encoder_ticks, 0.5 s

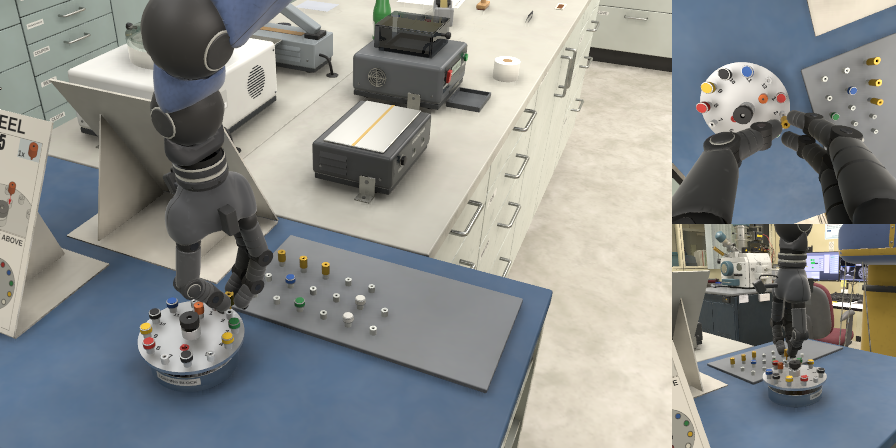R joints 97 3 -126 73 -63 18 -77, 845 46 95, -5 -8 -100, -51 -85 10, 1, tips 0 -14 177, 15 13 179, -15 8 177. Torso joints 872. Base. Camera 491 667 659, 27 -79 -55, -95 -32 0
3150,2077,615,2883,1334,2247,1168,1,0,-14,177,15,13,179,-15,8,177,872,0,0,2048

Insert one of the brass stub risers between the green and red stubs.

3147,2075,613,2876,1335,2248,1166,0,0,-10,175,15,8,177,-15,8,177,872,0,0,2048
